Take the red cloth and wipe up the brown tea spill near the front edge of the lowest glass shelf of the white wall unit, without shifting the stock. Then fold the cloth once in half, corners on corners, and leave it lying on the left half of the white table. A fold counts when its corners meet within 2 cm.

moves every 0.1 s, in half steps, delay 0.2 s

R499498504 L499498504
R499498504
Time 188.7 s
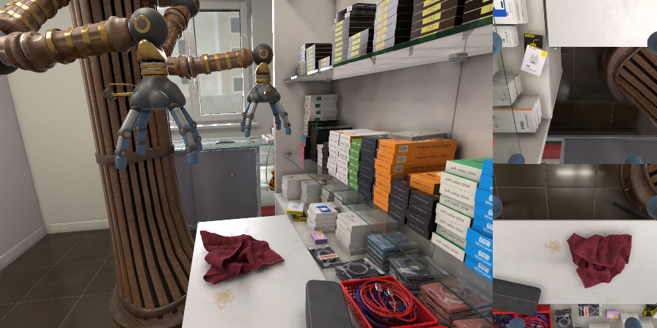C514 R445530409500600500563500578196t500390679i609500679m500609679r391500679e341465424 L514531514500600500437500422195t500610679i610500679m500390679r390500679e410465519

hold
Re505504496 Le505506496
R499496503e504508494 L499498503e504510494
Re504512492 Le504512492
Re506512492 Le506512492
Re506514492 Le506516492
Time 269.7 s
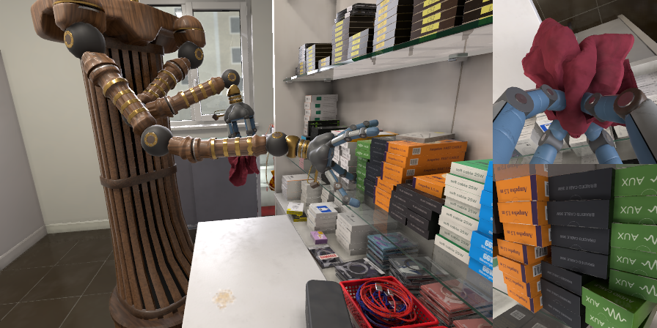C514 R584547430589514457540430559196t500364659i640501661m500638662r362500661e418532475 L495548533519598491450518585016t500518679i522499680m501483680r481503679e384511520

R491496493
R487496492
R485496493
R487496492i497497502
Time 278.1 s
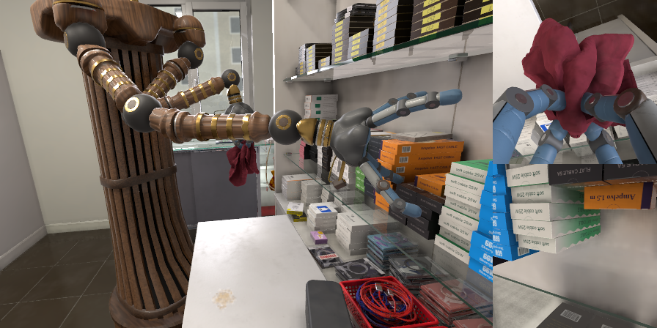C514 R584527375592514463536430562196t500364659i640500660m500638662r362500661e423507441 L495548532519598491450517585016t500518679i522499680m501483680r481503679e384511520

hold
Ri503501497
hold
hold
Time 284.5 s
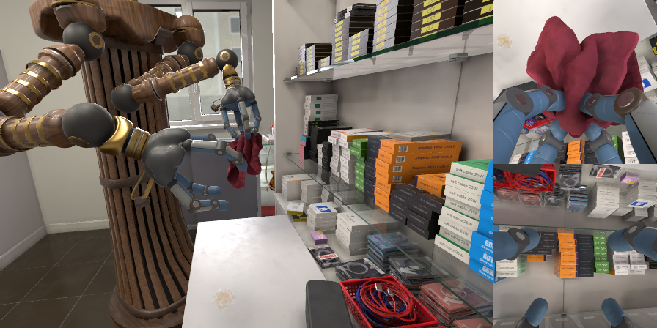C514 R481543389584547527509438578108t500435679i562500678m500562678r438500678e331511417 L496530477521592468485536592015t500518679i522498679m500482681r482503679e381495510

R411522542501476502500r499500500e457512528 L499476449490516497500
R409522543501476502500e458508526 L499476449492516496500
R408522541501476502500e458506526 L500476451492516496500
R414520539500478500500e462504524 L500478453491516499500
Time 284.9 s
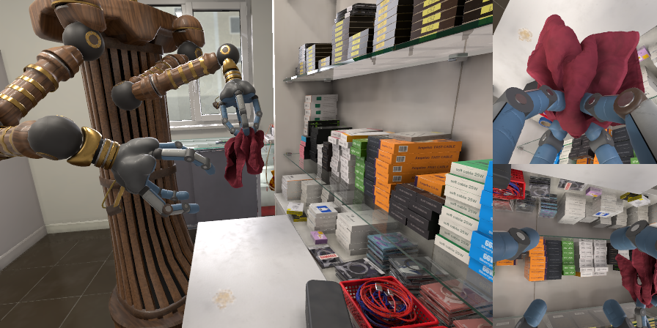C514 R462548398578547540497438579110t500435679i564500678m500564678r436500679e319515424 L496526465518590460497541591015t500518679i522498679m500482681r482503679e384493507

R424518538502480499500e469502520 L500480458493514498500
R439514530501484502500 L499484468493512498500
R459508521501488502500 L500488481495508498500
R477504512501492502500 L501492491497504499500
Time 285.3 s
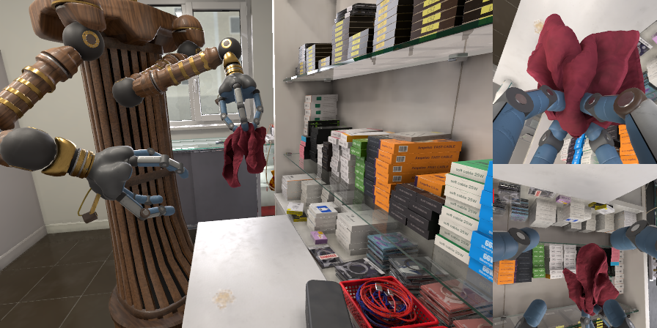C514 R444552407572547551486438577110t500435679i564500678m500564678r436500679e309517431 L495521454515588454508545589015t500518679i521498679m500482681r482503679e387490505

R490502508 L499496498497502499500
Lt500495497i491502496m500511494r508497496
Lt500496498i492502497m500510495r507497497
Lt500495498i491502496m500512494r509497496
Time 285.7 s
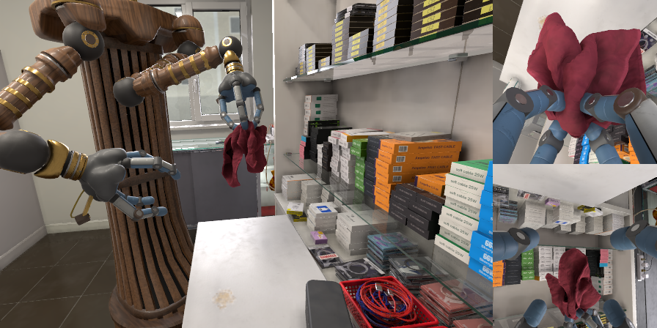C514 R439553409570547554483438577110t500435679i564500678m500564678r436500679e306517433 L496520452514587452511547588015t500518679i521498679m500482681r482503679e388489504

Lt500496498i492502496m500510495r507497497
R501498502
R502500499
hold
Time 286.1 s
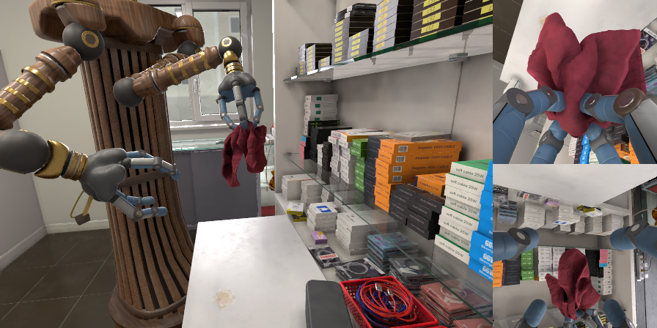C514 R439553409570547554483438576110t500435679i564500678m500564678r436500679e306517433 L495520452514587452511547588015t500517679i521498680m500482681r482503679e387490504

hold
hold
hold
L499498504
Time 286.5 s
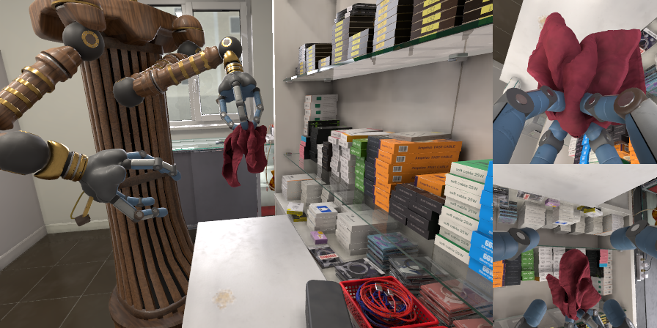C514 R440554408570547554483438576110t500435679i564500678m500564678r436500679e307517432 L495520452515587452511547588015t500517679i521498679m500482681r482503679e387490504

hold
hold
L501498504
hold
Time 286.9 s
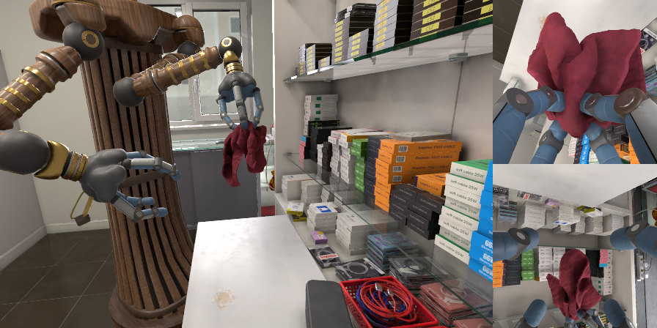C514 R439554408570547554483438576110t500435679i564500678m500564678r436500679e307517432 L495520452515587452511547588015t500517679i521498679m500482681r482503679e387490504

hold
hold
hold
hold
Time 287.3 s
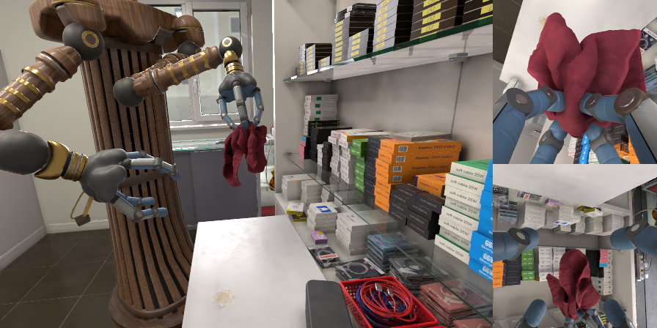C514 R439554408570547554483438576110t500435679i564500678m500564678r436500679e307517432 L496520452515587452511547588015t500517679i521498679m500482681r482503679e388490504

hold
hold
hold
hold
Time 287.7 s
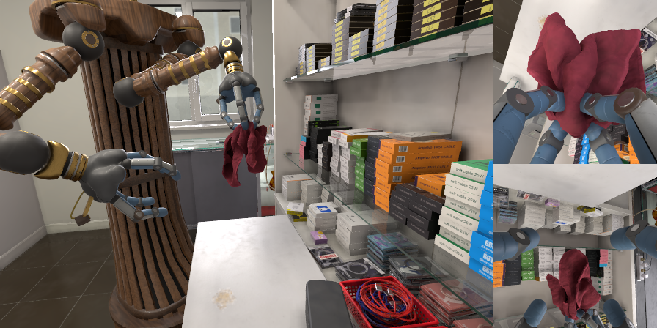C514 R439554408570547554483438576110t500435679i564500678m500564678r436500679e307517432 L496520452515587452511547588015t500517679i521498679m500482681r482503679e388490504

hold
hold
hold
hold
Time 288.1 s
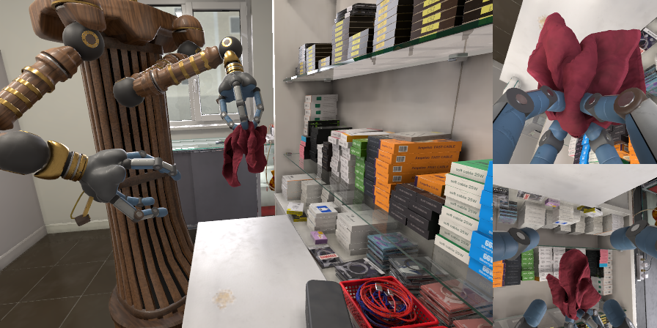C514 R439554408570547554483438576110t500435679i564500678m500564678r436500679e307517432 L496520452515587452511547588015t500517679i521498679m500482681r482503679e388490504

hold
hold
hold
R505496502500498500500t500503500i498500500m500498500r503500500 L499498504500504500500
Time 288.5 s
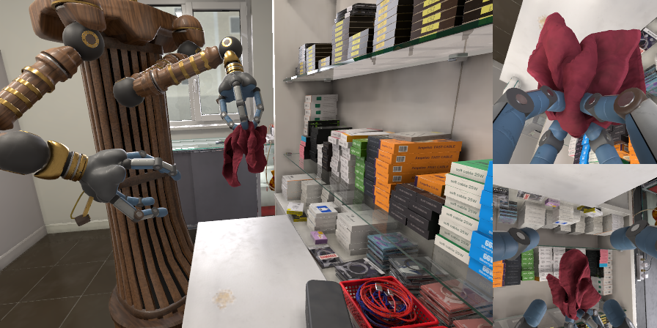C514 R439554408570547554483438576110t500435679i564500678m500564678r436500679e307517432 L496520452515587452511547588015t500517679i521498679m500482681r482503679e388490504

R512496504500496500500t500508500i492500500m500492500r508500500 L499498504500506500500
R525496504501492497500t500512500i488500500m500488500r512500500 L501498504500510500500e512494492
R535494502501488497500t500512500i488500500m500488500r512500500 L501498502500516500500e516494490
R543494502502486499500t500512500i489500500m500488500r512500500 L501498502502520499500
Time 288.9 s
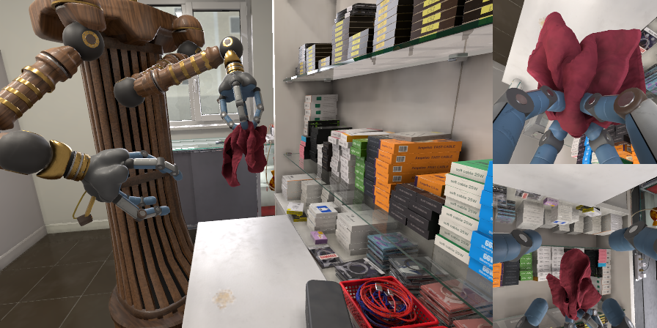C514 R441553408568547556481438576100t500440679i560500678m500560679r440500679e308516431 L495520452513587452513547587015t500518679i521498679m500482681r482503679e388490504

R548494504502484499500t500502500i498500500m500498500r502500500 L501498504502522499500
R550494503501484497500t500505499i493500499m500493499r507500499e567482457 L501498504501522502500
R548494504501484497500t500503500i497500500m500497500r504500500 L501498504501522502500e521478482
R547492502501484497500i496500500m500496500 L499498504502522499500e513462478
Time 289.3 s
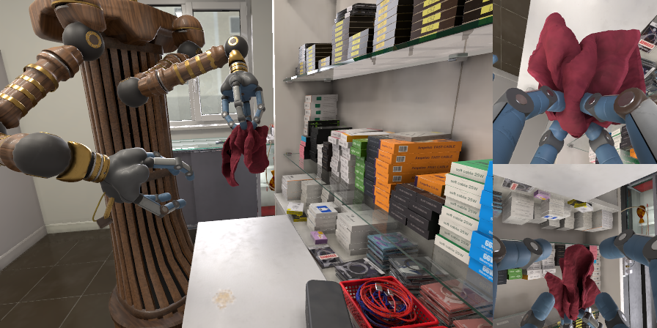C514 R451553408562545564472436572079t500451679i550500678m500549679r451500679e320515423 L495520452506587452527545585015t500518679i521498679m499482681r482503679e392490502

R548492504501484497500t500502500m500498500r502500500 L499496504502524499500e511456477
R550492503501484497500t500506498i492500498m500492498r508500498 L501498504502524499500e515454478
R550494503502484499500t500501500i500499500m500499500r501500500 L501498504502522499500e516454479
R550494503502484499500t500499501i501500501m500501501r499500501 L501498504502522499500e519458481
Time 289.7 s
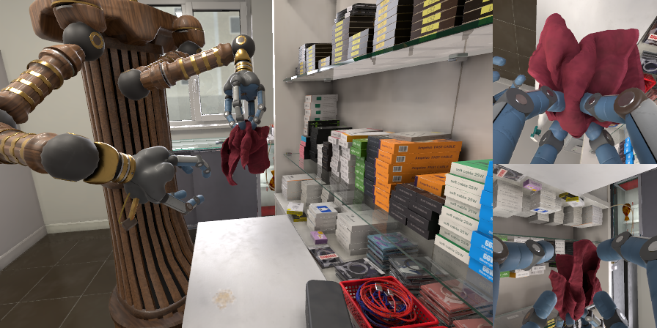C514 R461551409554543573461436566070t500455679i545500678m500545678r455500679e334510415 L496520452498588452541544580015t500518679i521498679m499482681r482504679e396483498

R548494504499484498500t500497501 L501498504502522499500e519456481
R544492505499486498500i501500501 L499496504502520499500e518466485
R536492506501488497500r499500500 L499496503502516499500t500495498i492502496m501511495r508496496e519476489
R525494504501492497500 L499498503502512499500m501510495r507496497e514478491
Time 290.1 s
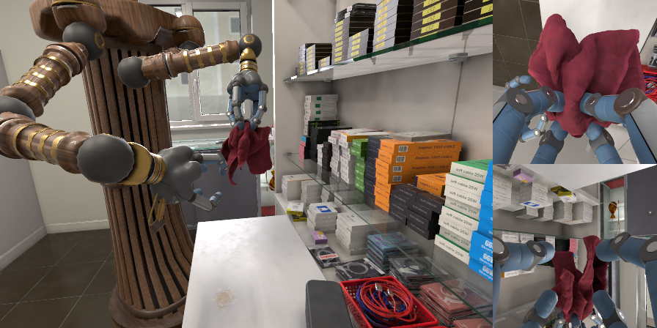C514 R472551409544541580452436560069t500456679i545500679m500544679r456500679e352505410 L496520452490588454554543572015t500518679i521498679m499482680r482504679e399474494

R517498505500496500500 L499498504502508499500e510478492
Le507486495
hold
Lm501511494r508496496
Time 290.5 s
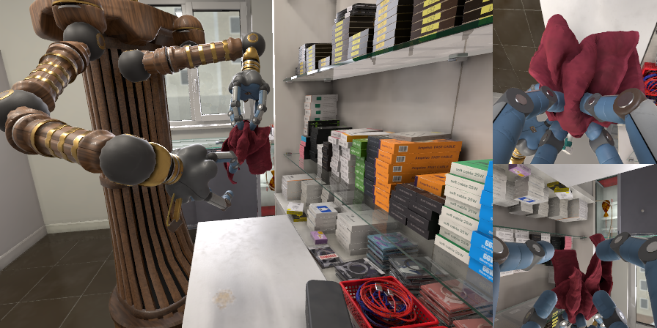C514 R478550409540540582449435557070t500455679i545500679m500544679r456500679e363503409 L496520452487589456560542568015t500517679i521498679m499483681r482504679e401468492

Lt500494497i490502495m501513494r509496495
L499498503t500493497i489502495m501514493r511496495
Lt500492496i487502494m501515492r512496494
Lt500491495i486502493m501516491r513496493
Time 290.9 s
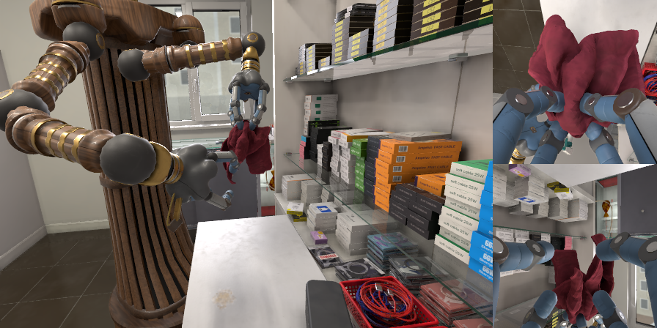C514 R477550409540540582449436557070t500455679i545500679m500544679r456500679e363502409 L496520452487589457560542568015t500517679i521498679m499483681r482504679e401468492

Lt500490495i485503492m501518490r515496492
hold
hold
hold
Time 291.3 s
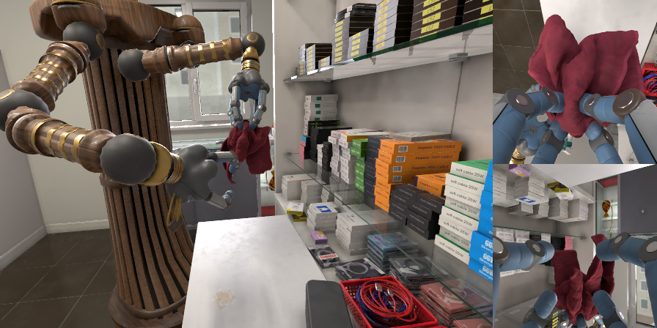C514 R477550409540540582449436557070t500455679i545500679m500544679r456500679e363502409 L495520452487589457560542568014t500517679i520497679m499483680r483504679e401468492

hold
hold
hold
hold
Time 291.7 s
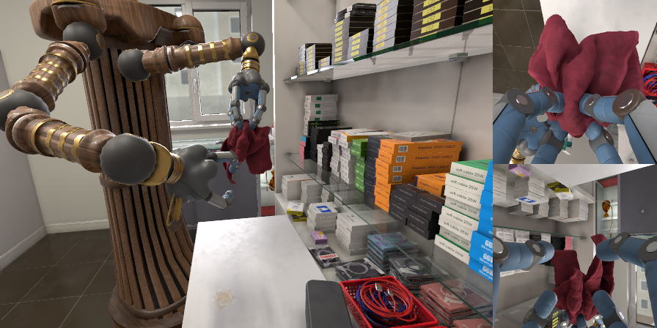C514 R477550409540540582449436557070t500455679i545500679m500544679r456500679e363502409 L495520452487589457560542568014t500516679i520497679m499483680r482504679e401468492

hold
R502494512t500503500i497500500m500497500r503500500
R508492523t500505500i495500500m500495500r505500500
R513490538500502500500t500505500i495500500m500495500r505500500
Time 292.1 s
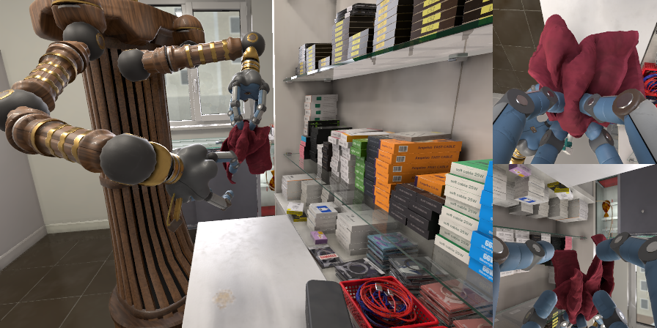C514 R477550409540540582449436557070t500455679i545500679m500544679r456500679e363502409 L495520452487589457560542568014t500516679i520497679m499483680r482504679e401468492

R519488548500504500500t500505500i495500500m500495500r505500500
R521490554500504500500t500502500i498500500m500498500r502500500e496512506
R523492553t500503499i494500498m500495498r506500498e499508504
R523494551500502500500t500502500i497500500m500498500r502500500e506510506
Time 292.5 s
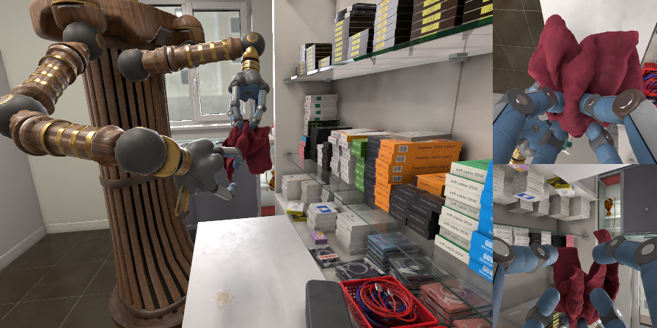C514 R481548417542541581450435558058t500462679i539500679m500539679r461500679e361505410 L495520452487589457560542568014t500516679i520497679m499483680r482504679e401468492

R521496548t500502499i496500499m500497499r504500499e509510507
R519498540t500505499i493500498m500493498r507500498
R515498535t500501500i499500500m500499500r501500500
R511498526t500503500i496500499m500496499r504500499
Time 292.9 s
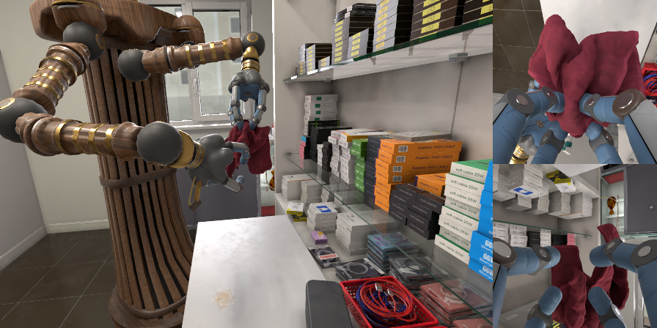C514 R486547428542541581451435558052t500464678i535500678m500536678r465500678e360507411 L495520452487589457560542568014t500516679i520497679m499483680r482504679e401468492

R505498515t500498501i504500502m500503502r496500502
R501498508
hold
R499498504
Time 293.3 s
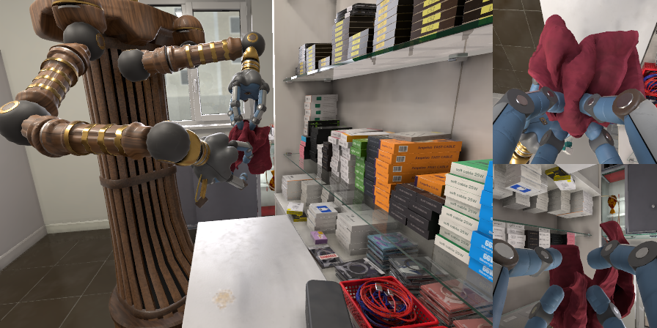C514 R488547432543541581451435558048t500466678i533500678m500533678r467500678e361509412 L495520452487589457560542568014t500516679i520497679m499483680r482504679e401468492

hold
hold
R502498506t500505500i494500500m500495500r505500500
R503498508
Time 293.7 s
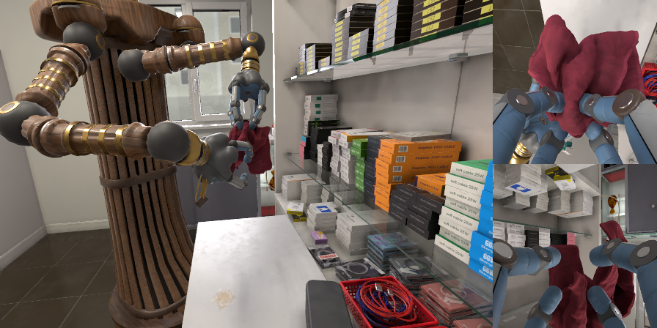C514 R488547432543541581451435558051t500465679i536500679m500535679r465500679e361509412 L495520452487589457560542568014t500516679i520497679m499483680r482504679e401468492

R501498508t500505500i494500500m500495500r506500500
R501498508t500505500i494500500m500494500r506500500
Rt500504500i494500500m500495500r506500500
Rt500505500i494500499m500494499r506500499
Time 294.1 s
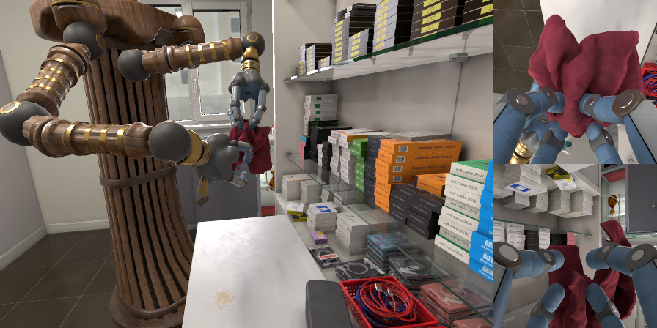C514 R489547433543541581451435558041t500470679i530500679m500530679r470500679e361509413 L495520452487589457560542568014t500516679i520497679m499483680r482504679e401468492

Rt500505500i494500499m500494499r506500499
Rt500505500i494500500m500495500r506500500
Rt500505500i495500500m500496500
Rt500505500i495500500m500496500r505500500
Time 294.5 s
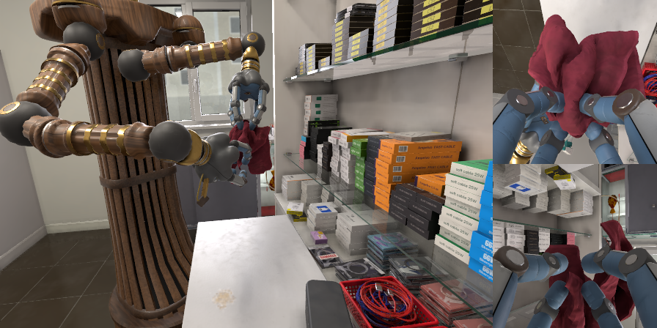C514 R489547433543541581451435558028t500476679i523500679m500523678r477500679e361509413 L495520452487589457560542568014t500516679i520497679m499483680r482504679e401468492

Rt500505500i494500500m500495500r506500500
Rt500505500i495500500m500495500r506500500
Rt500505500i494500500m500495500r506500500
Rt500505500i494500500m500495500r506500500
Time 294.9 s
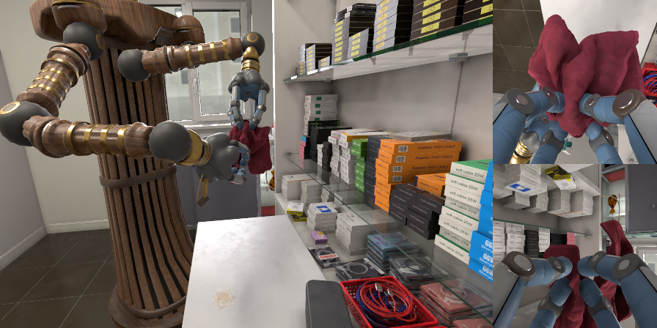C514 R489547433543540581451435558017t500483679i517500679m500519679r483500679e361509413 L495520452487589457560542568013t500516679i520497679m499483680r482504679e401468492

Rt500505500i494500500m500494500r507500499
Rt500505500i493500499m499493499r508500499
Rt500506500i492500501m499492499r509501500
Rt500506499i491500500m498491498r511501499
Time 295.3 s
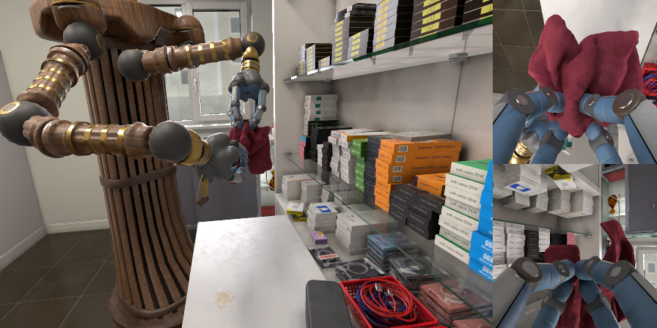C514 R489547433543540581451435558008t500488679i511500680m501515681r486499681e361509413 L495520452487589457560542568013t500516679i520497679m499483680r482504679e401468492

Rt500508499m498488499r505501496
Rt500509499r506501495
Rt500510494i485499493m498485491r518501492
Rt500515490i477499488m499476485r526502489
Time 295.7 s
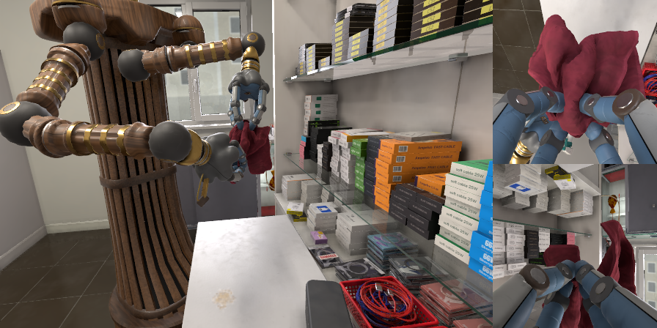C514 R489547433543540581451435558004t500490682i509501684m502514684r487498684e361509413 L495520452487589457560542568013t500516679i520497679m499483680r482504679e401468492

Rt500518488i471498484m498471482r531502485
Rr531502484
hold
hold
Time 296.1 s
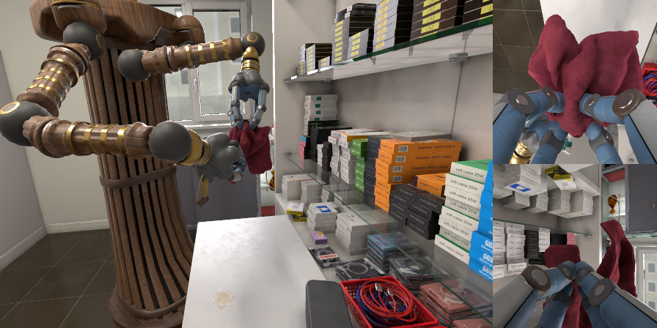C514 R489547433543540581451435558003t500491681i508502683m501514684r488498684e361509413 L495520452487589457560542568013t500516679i520497679m499483680r482504679e401468492

Le510524503
Le513540506
Le513542508
Le513532506
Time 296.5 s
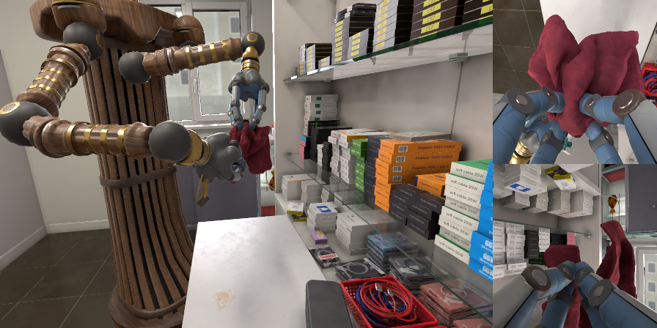C514 R489548433543540581451435558003t500491681i509502683m501514684r489498684e361509413 L495520452487589457560542569013t500516679i520497679m499483680r482504679e401470492

R501490497498500501500 L498498501497500499500
R502480489496502501500 L497496497495500498500e497492499
R503464473495504504500 L495492491492496496500e484476497
R507450459495506504500e510456473 L491490486492494494500e474472499
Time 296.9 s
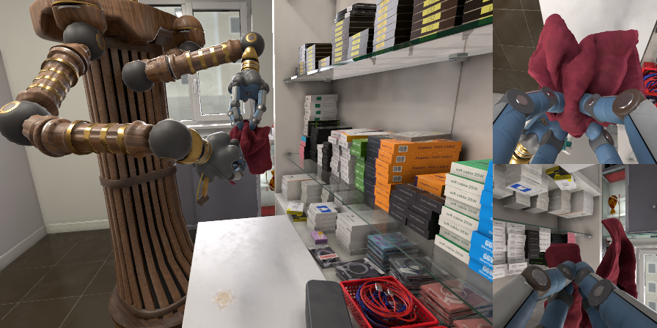C514 R489546432543541580451436559003t500491681i509502683m501514684r489498684e362509412 L495520452488589456560542568013t500516679i520497679m499483680r482504679e402477494

R509434448493506505500e512446468 L489490481491494493500e467468503
R511424443491508505500e514440467 L488490477488492491500e462476507
R510418452489510506500e508440469 L489494474488490489500e460498514
R508412463487510507500e503438471 L489500476487490488500e459512517
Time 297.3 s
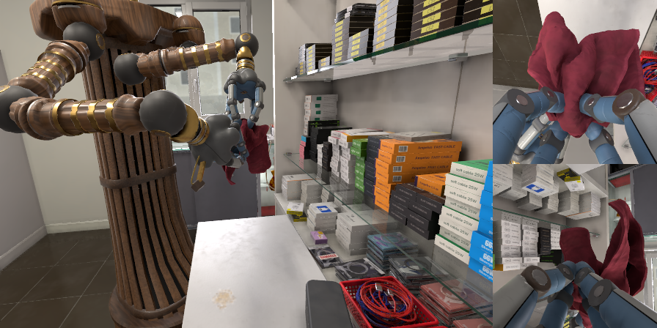C514 R491535421545546576456437564003t500491681i509502683m501514684r489498684e362500407 L494518447494586450559544568013t500516679i520497679m499483680r482504679e396470494

R505406479487510507500e494436472 L494508477485488486500e461522520
R502402493487510507500e491436474 L496514476485488486500t500492496i487503494m501516492r513497494e465544527
R498408501489510506500e490438478 L496516478485490488500t500491495i486503493m501517491r514497492e470552528
R499420503491510505500e491444482 L498516482486490490500r515496492e475538524
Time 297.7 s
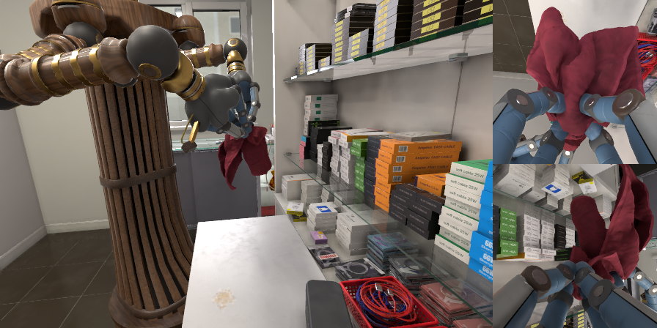C514 R493516414547555568464441572003t500491681i509502683m501514684r489498684e361486400 L492519440506581441557546568013t500516679i520497679m499483680r482503679e387472498

R499442504495508504500 L500512487488492491500i485503492m501518490e481522517
R501462504497504503500 L500506494494496494500
R501480504 L500504500
hold
